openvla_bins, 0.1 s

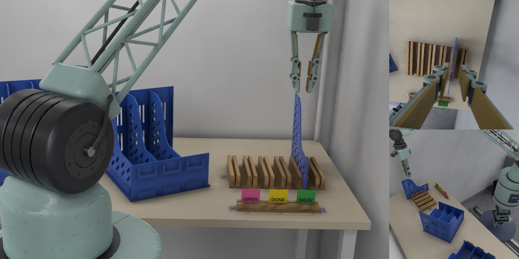R 325 -136 1650, -2 94 33, 100 2 2, 24. Base. Camera 693, 3 -94 -33

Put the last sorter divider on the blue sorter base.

128 135 131 128 128 128 35 128 128 128
